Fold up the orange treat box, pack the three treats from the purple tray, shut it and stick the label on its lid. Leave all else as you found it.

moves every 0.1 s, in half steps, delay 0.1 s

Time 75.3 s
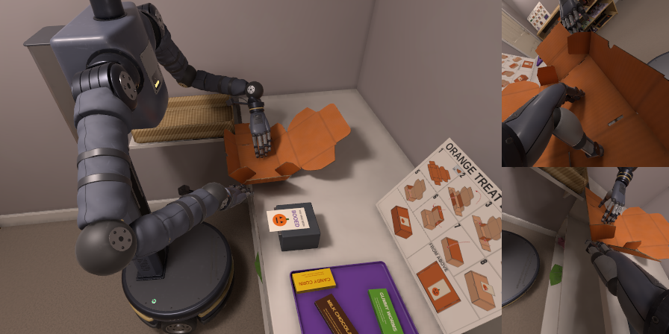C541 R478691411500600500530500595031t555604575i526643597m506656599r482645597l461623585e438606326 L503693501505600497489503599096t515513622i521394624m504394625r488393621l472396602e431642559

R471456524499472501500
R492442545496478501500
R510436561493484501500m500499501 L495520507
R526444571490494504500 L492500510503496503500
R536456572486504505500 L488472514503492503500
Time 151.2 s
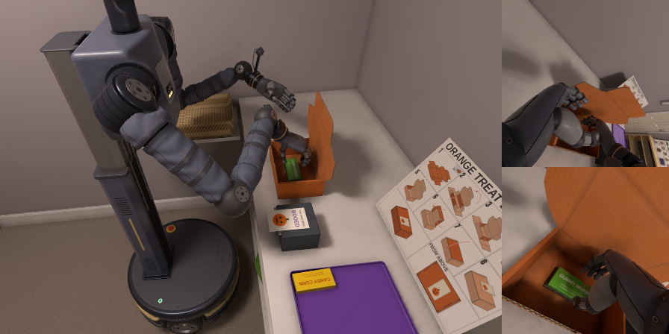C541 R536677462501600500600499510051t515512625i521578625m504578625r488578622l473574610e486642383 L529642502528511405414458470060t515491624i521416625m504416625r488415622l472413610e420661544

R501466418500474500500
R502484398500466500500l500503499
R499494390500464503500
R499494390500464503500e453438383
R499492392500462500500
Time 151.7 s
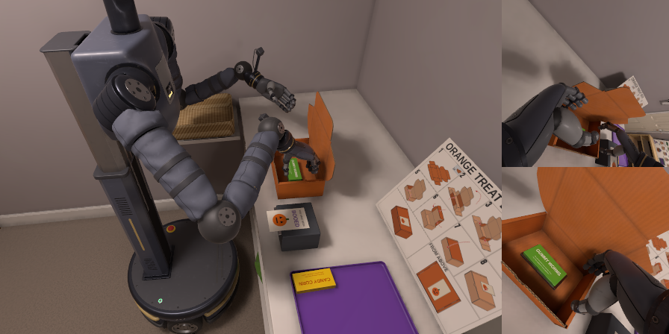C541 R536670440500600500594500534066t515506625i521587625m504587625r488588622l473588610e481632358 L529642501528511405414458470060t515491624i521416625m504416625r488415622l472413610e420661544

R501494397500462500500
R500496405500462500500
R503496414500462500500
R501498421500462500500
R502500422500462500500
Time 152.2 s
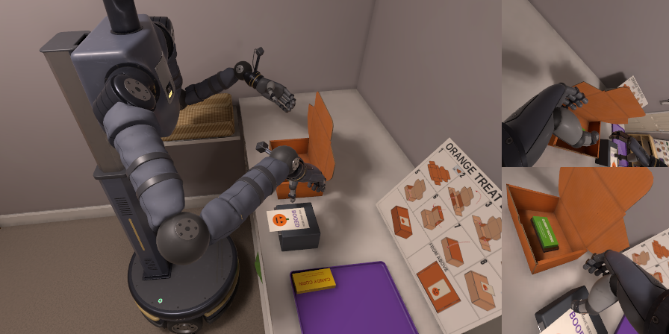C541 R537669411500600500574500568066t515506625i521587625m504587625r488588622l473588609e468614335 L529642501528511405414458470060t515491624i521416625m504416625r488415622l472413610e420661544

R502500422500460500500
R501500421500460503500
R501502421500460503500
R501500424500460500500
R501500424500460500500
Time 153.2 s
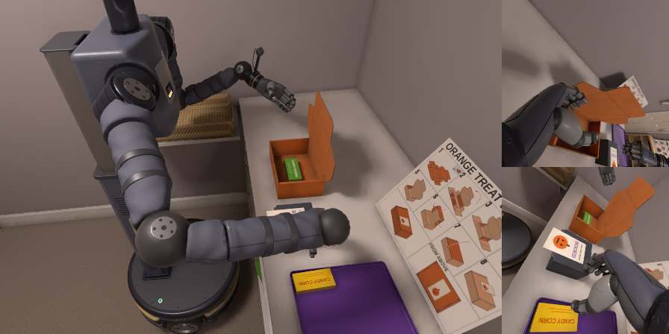C541 R538669368500600501510499600066t515506625i521587625m504587625r488588622l473588609e463606329 L529642501528511405414458470060t515491624i521416625m504416625r488415622l472413610e420661544

R502540431497464500500
R500560441499470501500e538522527
R499546466499482501500
R502516487
hold
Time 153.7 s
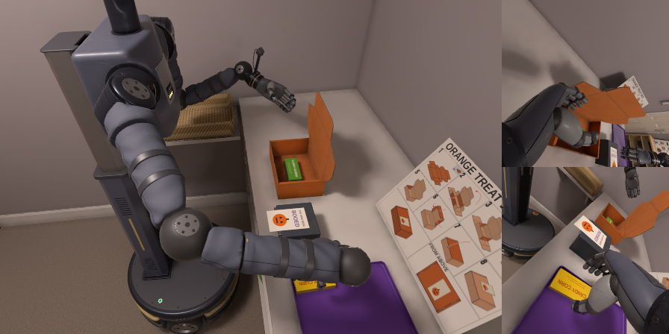C541 R538679354500600501485499599066t515506625i521587625m504587625r488588622l473588609e470611334 L529642501528511405414458470060t515491624i521416625m504416625r488415622l472413610e420661544

hold
R499526501
R499552501
R499554501
R500538500
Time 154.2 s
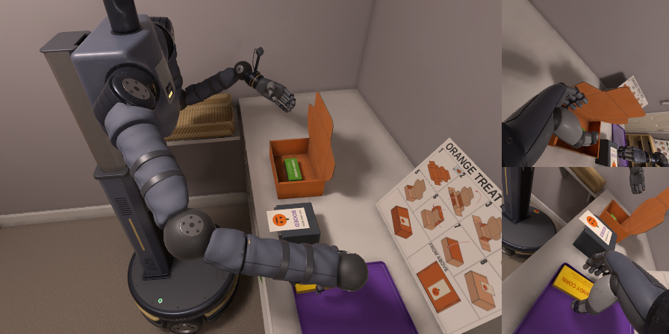C541 R538686354500600500485500599066t515506625i521587625m504587625r488588622l473588609e471613336 L529642501528511405414458470060t515491624i521416625m504416625r488415622l472413610e420661544

R499520499
R502506496
R502502487
R504502483
R504504480
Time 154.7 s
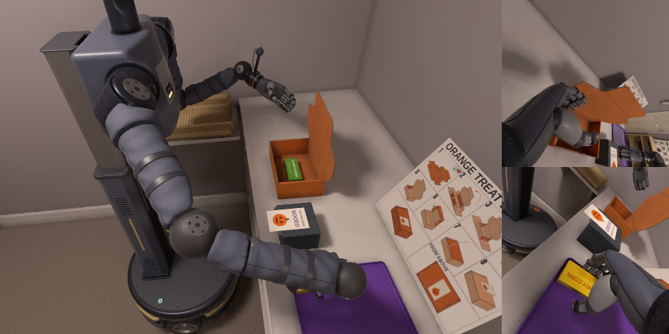C541 R538690352500600500485500599066t515506625i521587625m504587625r488588622l473588609e473616338 L529642501528511405414458470060t515491624i521416625m504416625r488415622l472413610e420661544

R505506482
R505512485
R503514486
hold
R500502497
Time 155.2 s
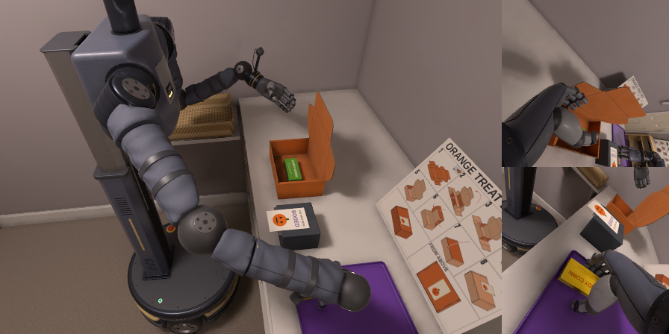C541 R539692348500600500485500599067t515506625i521587625m504587625r488588622l473588609e476617341 L529642501528511405414458470060t515491624i521416625m504416625r488415622l472413610e420661544

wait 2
Rt500504500i500496500m500496500r500496500l500498500
Rt500512500i500488500m500488500r500488500l500490500
Ri500488500m500488500
Rt500511500i500488500m500488500r500488500
Rt500502500r500494500l499496499
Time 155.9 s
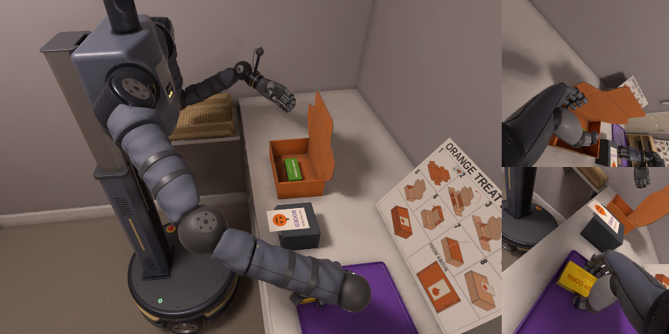C541 R539692348500600500485500599049t515514625i521578625m504578625r488579622l473579610e476617341 L529642501528511405414458470060t515491624i521416625m504416625r488415622l472413610e420661544

Rt500503500i500499500m500501500r500499500
Rt500509498i500499499m500502499r500499499
Rt500513498i500498499m500501499r500499499l500499500
hold
Rt500512499i499493500m500495500r500499500l500497500
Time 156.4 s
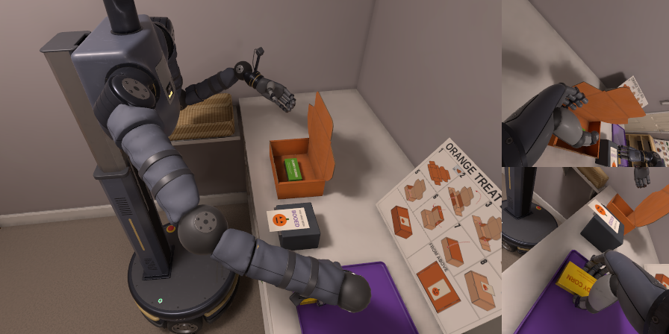C541 R539692347500600500485500599046t516516624i521576625m504577625r487576622l472575609e476617341 L529642501528511405414458470060t515491624i521416625m504416625r488415622l472413610e420661544

hold
Ri500493499
hold
R501496501
R500470508
R501442518500502500500
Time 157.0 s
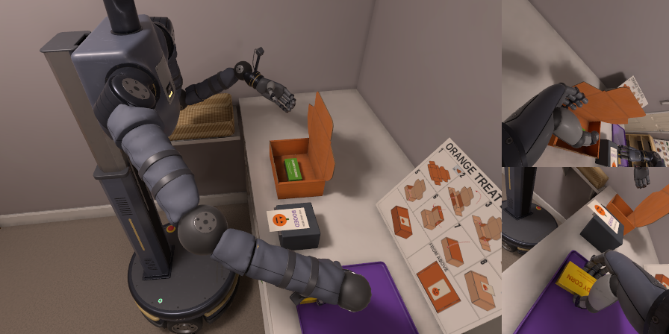C541 R539691348500600500485500599045t515516625i521576625m504576626r487576622l472572609e476617341 L529642501528511405414458470060t515491624i521416625m504416625r488415622l472413610e420661544

R500428530500512500500e469464463
R500428538500520500500
R498434545500528500500
R498442551501536499500t499512498
R499458552501538499500
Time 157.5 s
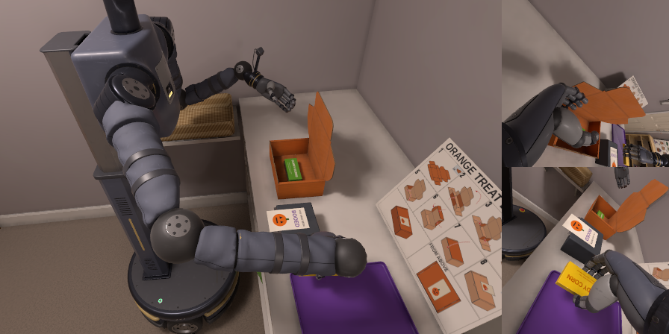C541 R539673357500600499502501600045t515516625i521576625m504576626r487576622l472572609e468609332 L529642501528511405414458470060t515491624i521416625m504416625r488415622l472413610e420661544

R498476554503538500500
R498488554503536500500
R499496552500536500500
R499500552500538500500
R499500552500538500500
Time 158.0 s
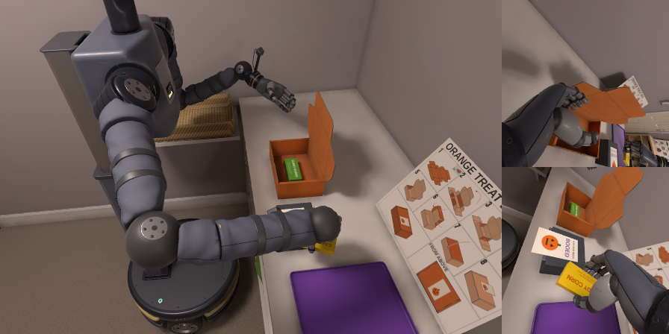C541 R539669372500600500536500593045t515516624i521576625m504576626r487576622l472572609e459604327 L529642501528511405414458470060t515491624i521416625m504416625r488415622l472413610e420661544

R499500552500538500500
R499500552500538500500
R499500552500538500500
R500498554501538499500
R499498555503538500500
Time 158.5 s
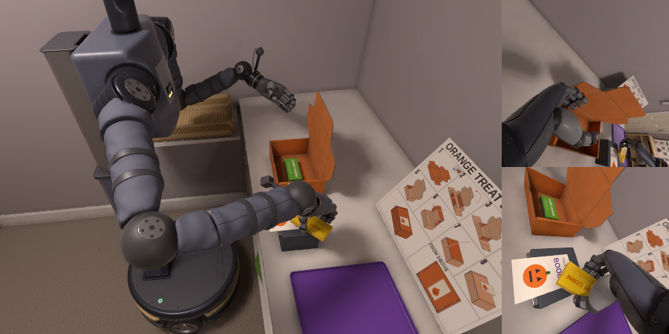C541 R538669386500600499567501575045t515516624i521576625m504576626r487576622l472572609e458603326 L529642501528511405414458470060t515491624i521416625m504416625r488415622l472413610e420661544

R498500554501536501500
R499500552500538500500
R499500552500538500500e525524518
R499498552500538500500
R500498554500538500500
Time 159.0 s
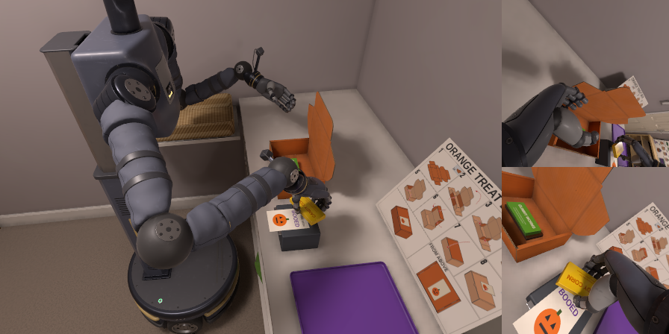C541 R538669401499600500588501547045t515516624i521576625m504576626r487576622l472572609e462609330 L529642501528511405414458470060t515491624i521416625m504416625r488415622l472413610e420661544

R500500554500538500500
R499500552500538500500
R499498555501536499500
R498500564499530499500
R496500579500518500500
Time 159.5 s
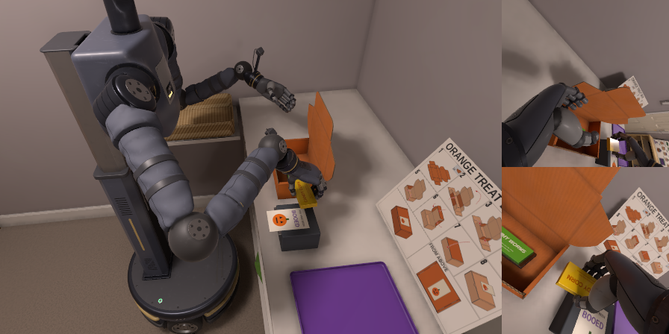C541 R538669416500600500599500515045t515516624i521576625m504576626r487576622l472572609e471620340 L529642501528511405414458470060t515491624i521416625m504416625r488415622l472413610e420661544

R496500593500508500500
R495500602e551534583
R494500606e551528589
R494500606500500500500e547526593
R494502603e540524594
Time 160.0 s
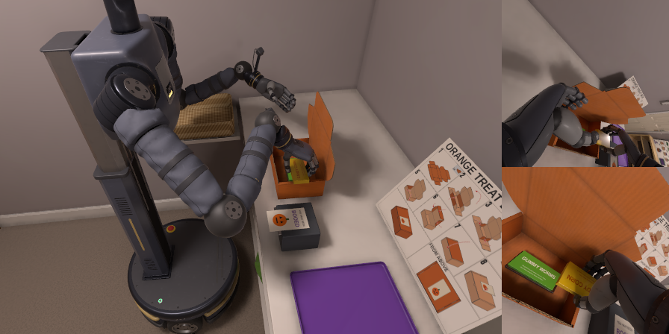C541 R536669442500600500600500509045t515516624i521576625m504576626r487576622l472572609e484631361 L529642501528511405414458470060t515491624i521416625m504416625r488415622l472413610e420661544

R496512593e527522586
R495528578e514520571
R499552550e498522545
R503568524e486522523
R502564509e485518511
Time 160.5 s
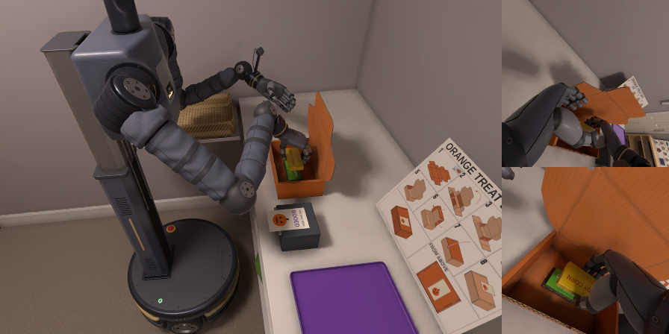C541 R536677462500600500600500508045t515516624i521576625m504576626r487576622l472572609e490637381 L529642502528511405414458470060t515491624i521416625m504416625r488415622l472413610e420661544

R500546503
R500524500
hold
hold
hold
R500498500t500506499i500497499m500498499
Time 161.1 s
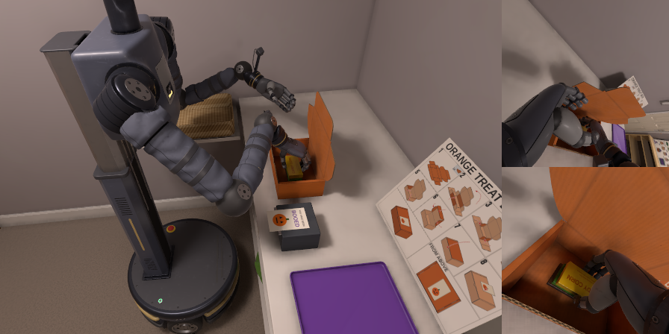C541 R536686463500600500600500509045t515516624i521576625m504576626r487576622l472572609e488641383 L529642501528511405414458470060t515491624i521416625m504416625r488415622l472413610e420661544

R500496500t500501500i500499500m500499500r500499500
Rt500499500i500502500m500502500r500502500l500502500
R500490500t500498500i500503500m500503500r500503500l500503500
R499458499t500497500i500504500m500504500r500505500l500505500
R498426491503502500500t500493500i500507500m500508500r500508500l500512500
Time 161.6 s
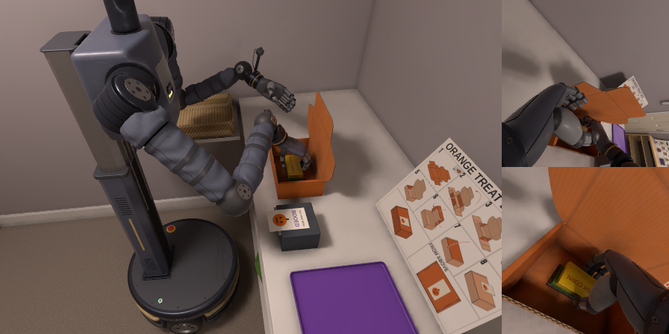C541 R536684463500600500600500509050t515513624i521578625m504578626r487578622l472575609e488640383 L529642501528511405414458470060t515491624i521416625m504416625r488415622l472413610e420661544

R492424467510504496500t500495500
R486438440519506494500m500504500l501507500e481486425
R480454418527510494500l500503500e457488396
R479462408531512493500l500502500e437484384
R480468413533512494500
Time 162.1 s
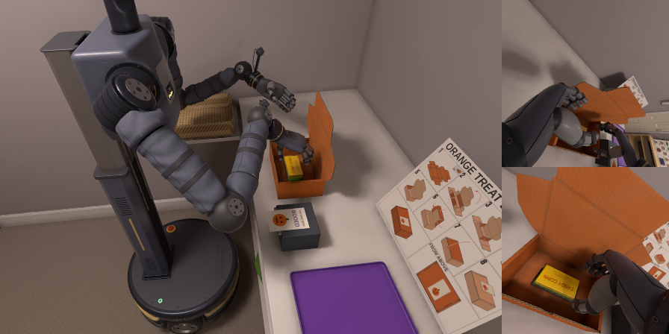C541 R533666450505599516600494502062t515508624i521585625m504585626r487586622l473587609e485636368 L529642501528511405414458470060t515491624i521416625m504416625r488415622l472413610e420661544

R485472424533510497500
R491476440534510502500
R499478455534510504500
R503480468534508507500
R508482476534508510500
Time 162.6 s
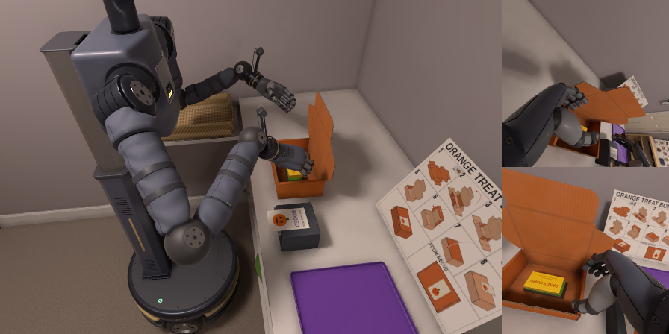C541 R531659434508589545599496490062t515508624i521585625m504585626r487586622l472588609e467630343 L529642501528511405414458470060t515491624i521416625m504416625r488415622l472413610e420661544

R509484481535508512500
R509484481535508512500
R509484481534508510500
R509486481534508510500e477474475
R508486482535508512500
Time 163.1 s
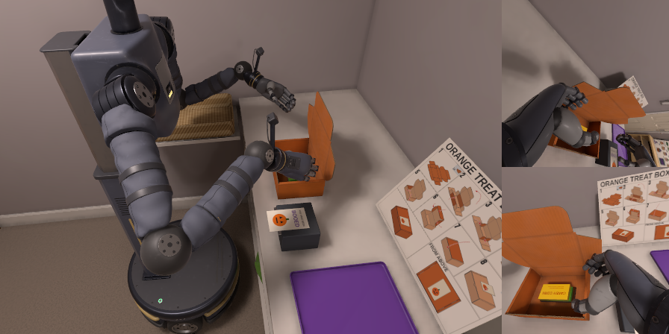C541 R533653429504570571598510484062t515508624i521585625m504585626r487586622l472588609e458624335 L529642501528511405414458470060t515491624i521416625m504416625r488415622l472413610e420661544

R508486482535508512500
R508484482534508510500
R508486482534508510500
R508486482534506510500
R509486483535506512500
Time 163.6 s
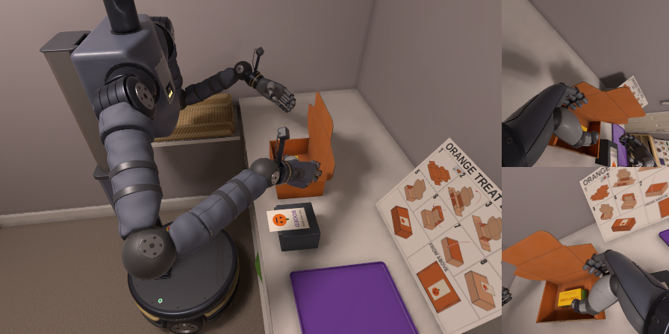C541 R535648425504544590595526483062t515508624i521585625m504585626r487586622l472588609e453618330 L529642501528511405414458470060t515491624i521416625m504416625r488415622l472413610e420661544

R508486485535508512500
R506486486534508510500
R506486483534508510500
R508486485534508510500
R506492489520504507500
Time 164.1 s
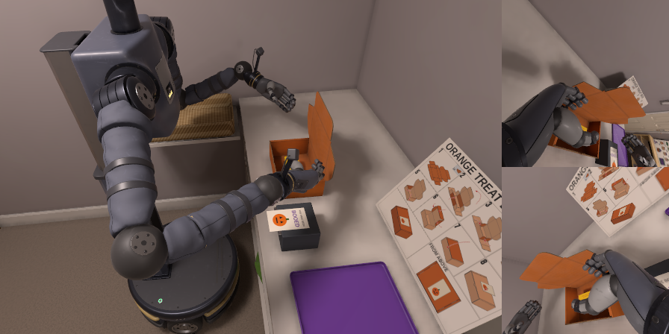C541 R537643421508514599591540487062t515508624i521585625m504585626r487586622l472588609e451612327 L529642501528511405414458470060t515491624i521416625m504416625r488415622l472413610e420661544

R500498497507502502500
hold
hold
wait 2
Lt505498501i500496500m500499500
Lt530482499i501481497m500488501r500496500l500499499
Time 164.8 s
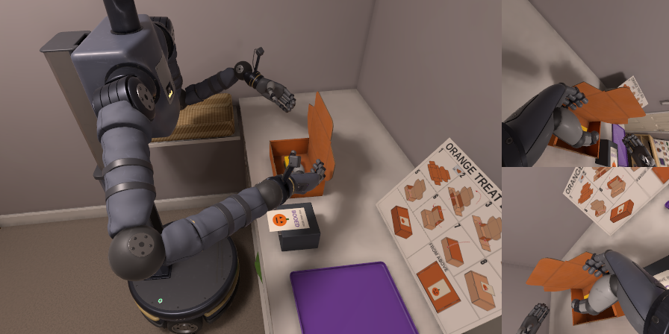C541 R538643420509508599590543488062t515508624i521585625m504585626r487586622l472588609e450613327 L529642501528511405414458470060t515491624i521416625m504416625r488415622l472413610e420661544

Lt551458486i503463489m500464498r499483500l498495498
Lt550436468i505455480m500450491r497457490l493479490
Lt520428455i504466481m501451481r496451481l490471483
Lt489442461i503477482m501466479r496462478l491473481
Lt486469477i501488489r498481485
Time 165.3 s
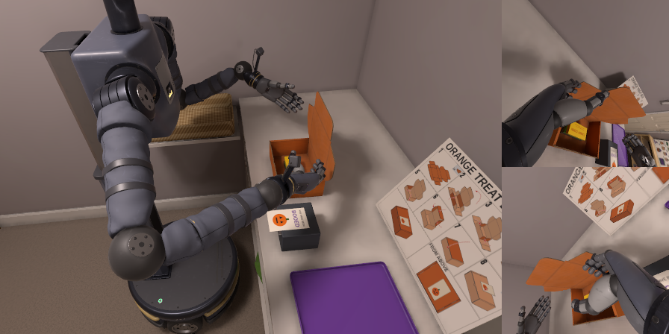C541 R538643420509508599590543488062t515508624i521585625m504585626r487586622l472588609e450613327 L529642501528511405414458470047t576429597i525369608m504365618r485375614l466395601e420661544

Lt487487492i501493493m500492492r499492492
Lt494496498l499496496
Rt505503501i500504500m500501500 Lr499498497
Rt529518499i501516498m500511501r500504500l500501500 Lr499497497
Rt551542487i503537490m500534498r499517500l497508497
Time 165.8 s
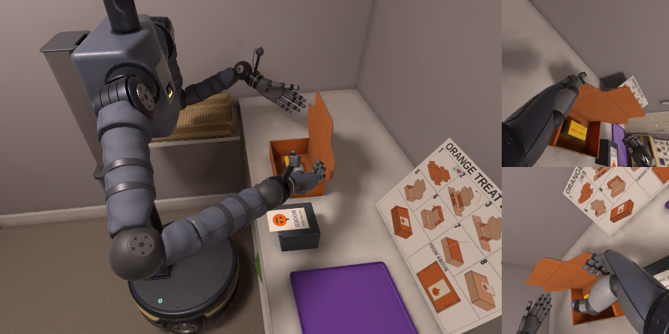C541 R538643420509508599590543488062t515508624i521585625m504585626r487586622l472588609e450613327 L529642501528511405414458470030t557396574i527357597m504347602r483357601l461378586e420661544

Rt550563469i504547479m501554487r497542489l493517492 Lr500498497
Rt522572455i504537477m501549481r496548481l490528481 Lr500499498
Rt492558461i503522482m501529483r496538478l490528479 Lr500501500
Rt483534476
Rt491513491i501505495m500508492r499508492l497508492
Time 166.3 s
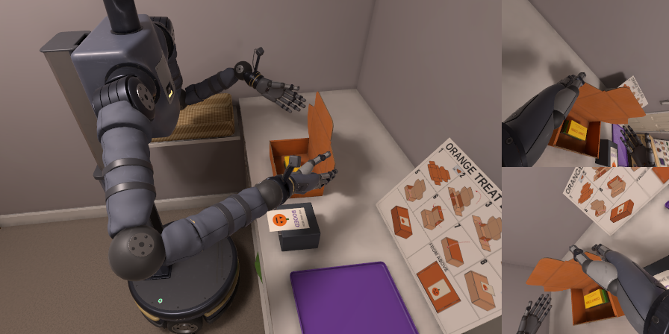C541 R538643420509508599590543488037t570589583i526638602m504645610r483637606l463613596e450613327 L529642501528511405414458470029t555396574i527357597m504347602r482355597l461377585e420661544

Rt494505497l499503496
R522498507t496502500l500500499 L520500498
R563500516500500503500 L558502496499500501500e561504490
R594502523l499503496 L587504494497502503500e588500487
R604502525500500503500 L597504493498504504500
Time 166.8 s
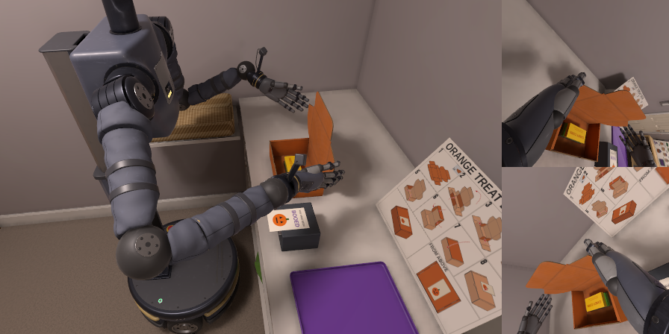C541 R543642422509509599589543488029t557604574i527643597m504653602r482645598l461618591e454617330 L534642501528510404414458471029t555396574i527357597m504347602r482356597l461377585e426661543

R592502530500500503500 L591502490498502504500
R575500537 L581500488499502501500
R555498545499502501500 L570500479499500501500
R537498550 L561500466
R515500546 L544500460
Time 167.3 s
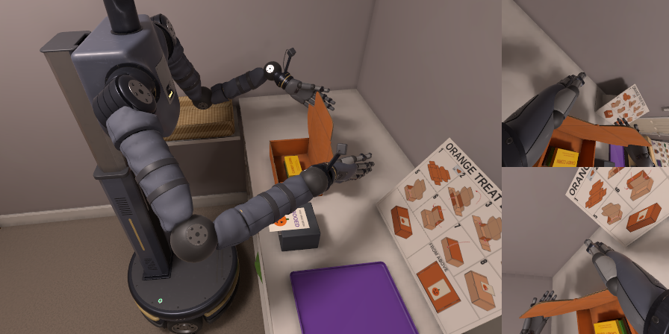C541 R566643431509509599588545489029t556604575i527643597m504653602r482645598l460620589e472627344 L558643498525509403414455474029t556396574i527357597m504347602r482356597l461377585e449658540

R487500531 L525500459500500500500
R468498518499502499500 L502500463
R458500511497504500500 L483496475
R458500514497508500500 L471498483501496499500
R459500521497508500500l500503496 L465500486503494500500
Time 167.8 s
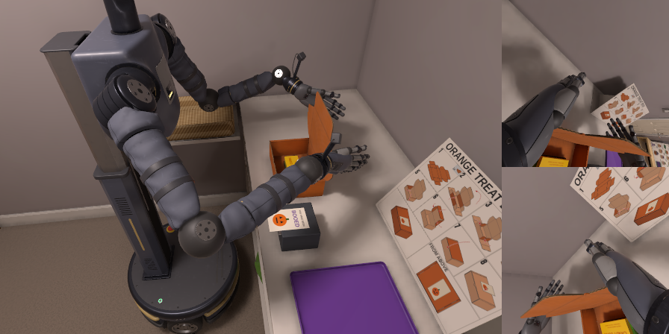C541 R563643439510510599588545486029t556604575i527643597m504653602r482645598l460620589e473627346 L563643488525509403415455474029t556396574i527357597m504347602r482356597l461377585e455658534

R460502531494510500500 L464502481503494500500
R467500541494514500500l500503495 L465500470503492500500e467510500
R478502544493520498500l499503495 L468502459504490502500e471510494
R491506541492524497500l499503495 L477504456504486502500e475512479
R498510537489528497500l499503495 L486508458507480502500e483512469
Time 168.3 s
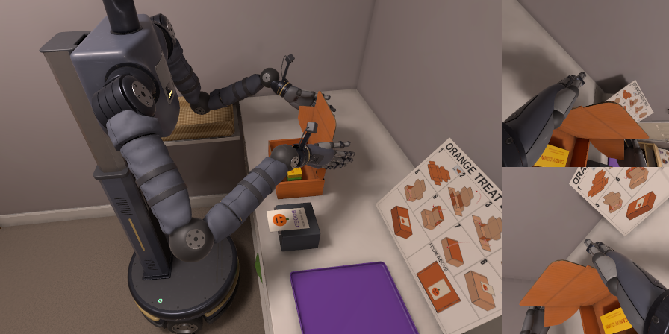C541 R554643446522517596586543472029t556604575i527643597m504653602r482645598l461621588e466639351 L554643483531514406417456466029t556396574i527357597m504347602r482356597l461377585e446661533

R503510533489530494500l499502495 L496508460511476501500e488512463
R495510524492524485500l500500498e473550560 L502508466513472496500e491510457
R477510510500512476500l500499500 L504508469513470494500e489510453
R464512503503504470500l500501498 L496508474510478488500e479510471
R459514500504500466500 L477508481505490476500l500503503e457508504
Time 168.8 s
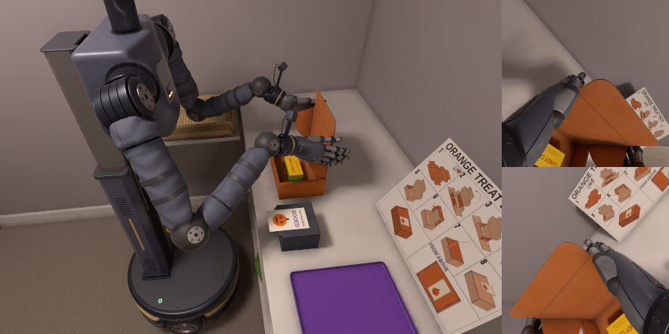C541 R553645452544520587582530452029t556604575i527643597m504653602r482645598l461622587e459653366 L554645475552523418427462443029t556396574i527357597m504347602r482356597l461376585e443663524

R459516505504498466500 L464512487501496469500l499503503e441508524
R460520507504498466500l498501498 L459516491500500467500l499502501e434508514
R462522505507500466500 L461518490502502466500l498500498e429508494
R463524501507500466500l498500498 L462520488502502466500l499498497
R460526498505490476500l499500499 L462522488502500466500t499501502
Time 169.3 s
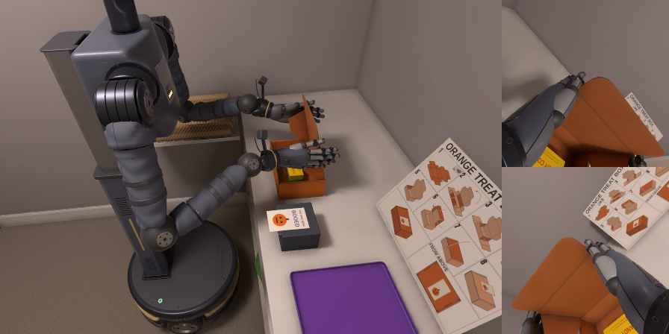C541 R543648451548504588587503452029t556604575i527643597m504653602r482645598l461623585e436661374 L546647473560510421422485439029t556396573i527357597m504347602r482356597l460379587e428665526

R461524495502476493500t499500500l498500498 L464524490502500466500l500499500
R462522491501466504500l498500498 L465524491501508475500
R464520487502464511500l497500497 L463522495502522490500t498500502
R467520487502464514500l497500498 L463520504503532503500l501500500
R469522490502464514500t501500500l496500497 L464520511501536510500t498500502l500501501
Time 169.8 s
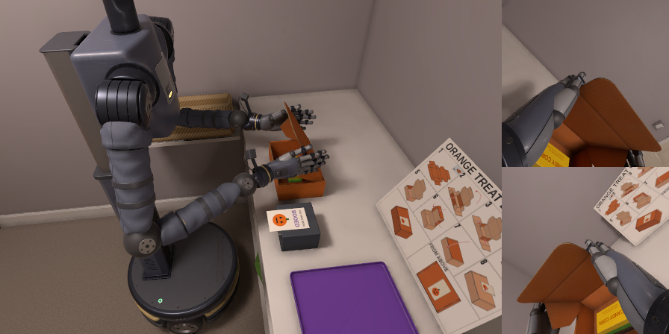C541 R532653448529500596596496471029t555604574i527643597m504653602r482645598l461626581e431657364 L535651471555497417417505445030t556396574i527357597m504347602r482356597l460376584e415665527

R472524487502466517500l497496502 L465522513498536513500
R474526486503470519500l498496504 L467522511497536514500t501500500l498503503
R482520484504478516500l499496506 L470522511496532517500t500499499l497503504
R497504481502488509500r498498502l499496506 L474526513495530518500t499499499
R507490475503494506500l499495507 L479520516495522515500t498499499l496505505
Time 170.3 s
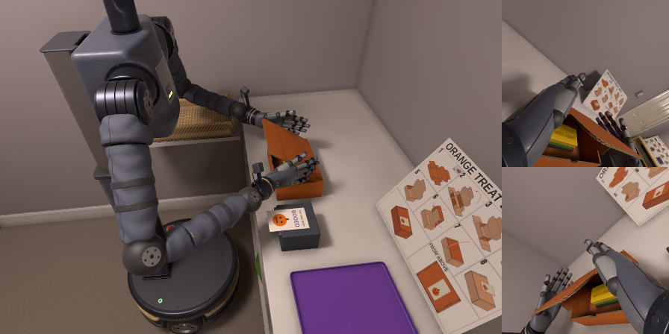C541 R525659444503502600600508497029t556604575i527643597m504653602r483645597l459627578e440644345 L525656474527502404404497473030t555396575i527357597m504347602r482356597l463374582e424653560

R513482464l501496505 L492510521t500500499l495504504
R519480450501500504500r500501499l502499502 L502496528498504507500t502500500l493504503
R523476442500500506500l502500501 L507488540498502507500
R519480453l502501501 L510480550498500507500t501500500l496501501
R510490478 L514476560498500507500t501500500l501499499
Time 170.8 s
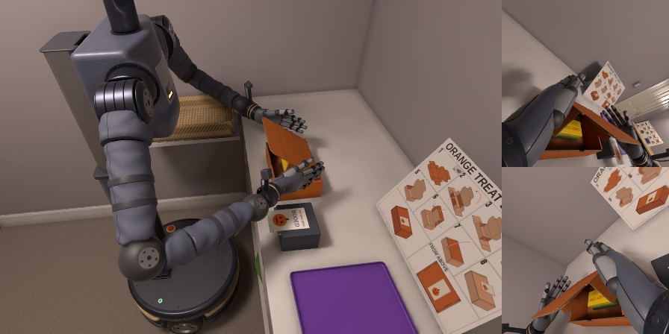C541 R528654433501501600599513499029t556604575i527643597m504653602r482645597l459622584e443634337 L523657481516501401402490484030t557397574i527357597m504347602r482356597l459379587e430642572

L512480552t498499500l502498498
L504490526
Lt501500500l501499499
Lt501500500
hold
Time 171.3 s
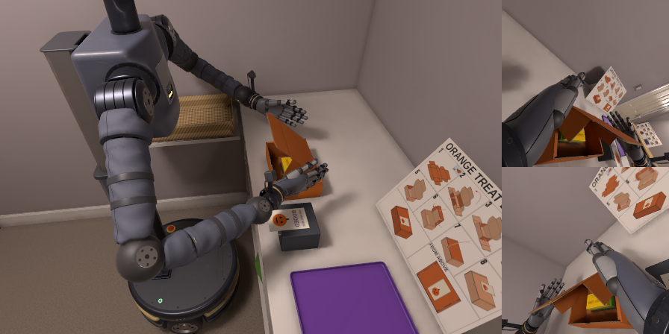C541 R529653430501501600599513499029t556604575i527643597m504653602r482645597l460623585e444632336 L525653490516501401402486484029t556396574i527357597m504347602r482356597l460377585e431634579

Lt498499500
Lt499500500
R499500501 L501502501
hold
hold
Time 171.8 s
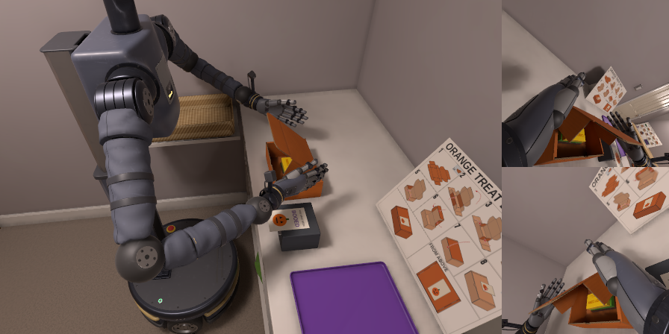C541 R529653431501501600599513499029t556604575i527643597m504653602r482645597l460623585e444632336 L525653490516501401402487484029t555396574i527357597m504347602r482356597l460377585e431634579

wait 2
R500500503
R498498507501498501500e510492496
R494496511503494500500e519486494
R494494511501494499500e520482492
R494494511501494499500e522480491
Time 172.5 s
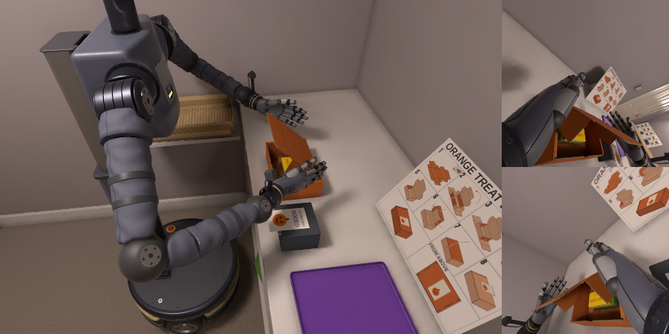C541 R528652432498500600599514502029t556604575i527643597m504653602r482645597l460623585e446631335 L525653490516501401402487484030t556396574i527357597m504347602r482356597l460377585e431634579

R495494510e524476491
R497498506501498499500e526474490
R500500500e523472490
R503502494500502500500e522474491
R505502490499504501500e517472489
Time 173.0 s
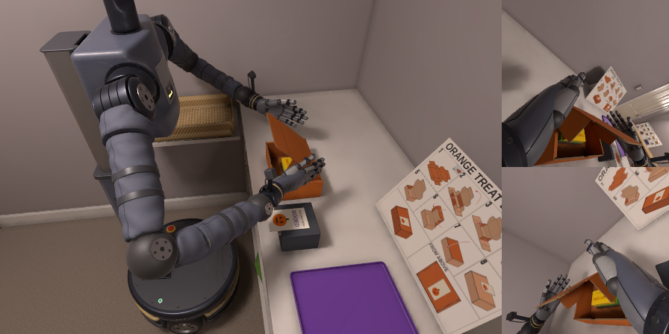C541 R528651434496499600599512504029t556604575i527643597m504653602r482645597l460623585e452625333 L525653490516501401402487484030t556396574i527357597m504347602r482356597l460377585e431634579

R506504489499504501500e515478492
R506504489497506503500e510480493
R505506490e509484495
R503504492497504500500e506490497
hold
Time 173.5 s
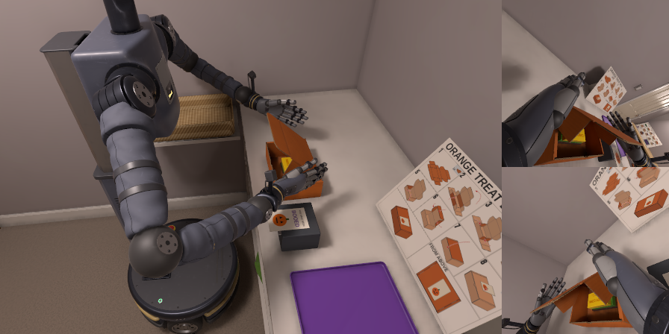C541 R529653431500501600599514500029t556604575i527643597m504653602r482645597l460623585e456619331 L525653490516501401402487484030t556396574i527357597m504347602r482356597l460377585e431634579

hold
hold
Lt504502501i499502502
Lt520521513i498511511m500507507r501502503l500500501
Lt520551532i496521519m500523517r502512512l502503504
Lt496579546i496529522m500533519r504523518l505508509
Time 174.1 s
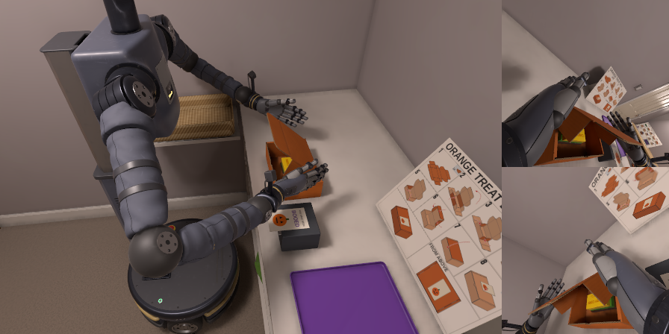C541 R530653431501501600599514499029t556604575i527643597m504653602r482645597l460623585e456618331 L525653490516501401402487484034t568406580i525363603m504351606r483357599l460377585e431634579

Lt452591538m500534514r504527518l509514513
Lt442570519i498518509m500524507r503518510l510515513
Lt456538503m500514503r502516507
Lt480517497
hold
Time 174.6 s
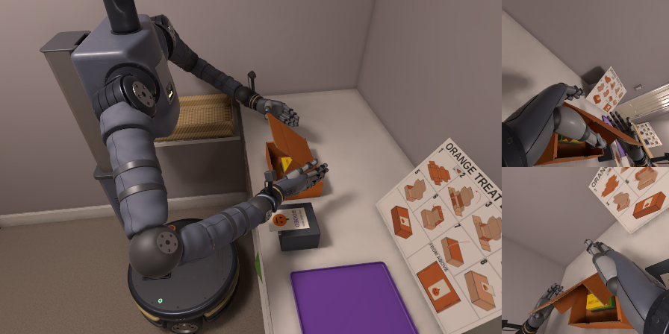C541 R530653431501501600599514499029t556604575i527643597m504653602r482645597l460623585e456618331 L525653490516501401402487484096t519507624i521393624m505392625r487389620l471395601e431634579

hold
hold
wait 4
R497494503495492488500 L510500505512508495500
R494488503490486474500 L521502508525516488500
R496486501487484468500 L528504513529518487500
